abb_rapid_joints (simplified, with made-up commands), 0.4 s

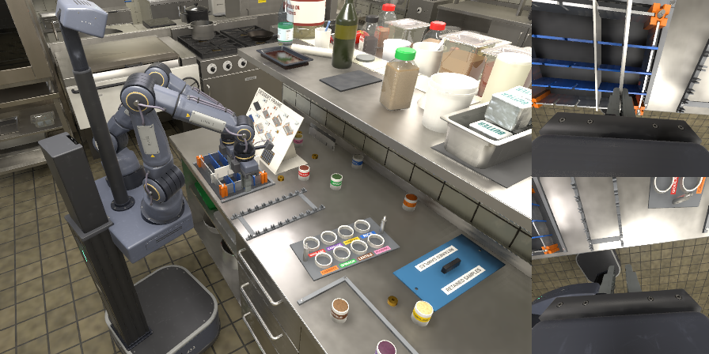R joints 75 -16 34 115 -6 65 -21, 261 -402 252, 1 0 -100, -29 -96 0, 18. L joints -46 56 -11 84 -8 54 30, 435 -103 110, 0 0 -100, -25 -97 0, 3. Torso joints 579. Base. Camera -381 -1156 1009, 57 58 -59, 71 -70 0
T_ROB_R: MoveAbsJ [74.6,-16.4,34.5,115.4,-6.2,64.9,-21.1], v10, fine, tool0;
T_ROB_R: g_MoveTo 18.0;
T_ROB_L: MoveAbsJ [-46.2,56.0,-10.7,83.7,-8.3,53.6,30.5], v10, fine, tool0;
T_ROB_L: g_MoveTo 2.9;
Set_torso [579.3];
Set_base [0.0,0.0,0.0];

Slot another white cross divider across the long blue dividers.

T_ROB_L: MoveAbsJ [-46.0,56.6,-10.6,84.1,-8.5,52.6,30.1], v10, fine, tool0;
T_ROB_L: g_MoveTo 0.0;
